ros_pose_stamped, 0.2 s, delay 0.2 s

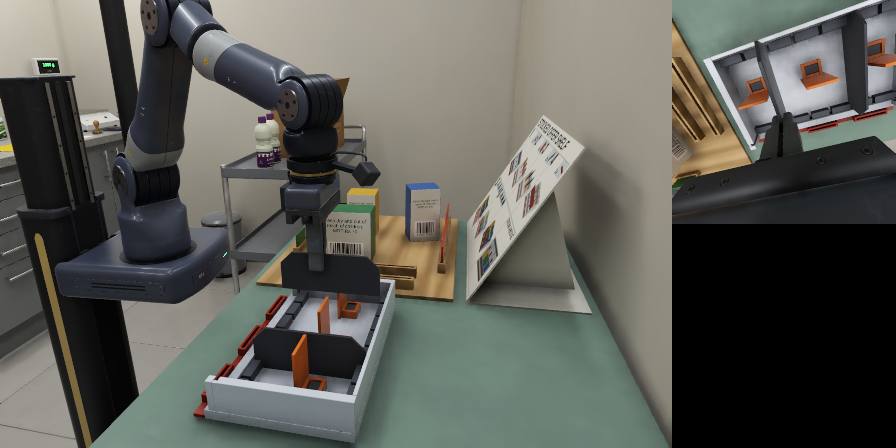R 503 -283 981, 0 0 -100, -5 -100 0, 3. Base. Camera 667 -911 1254, -20 93 -32, 98 20 -3
pose: {position: {x: 0.5026, y: -0.2826, z: 0.9805}, orientation: {x: -1.000, y: 0.027, z: -0.001, w: 0.002}}
gripper: {position: 0.0028}
base: {forward: 0.0000, left: 0.0000, turn_left: 0.000}

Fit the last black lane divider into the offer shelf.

pose: {position: {x: 0.5022, y: -0.2830, z: 0.9598}, orientation: {x: -1.000, y: 0.028, z: -0.001, w: 0.001}}
gripper: {position: 0.0000}
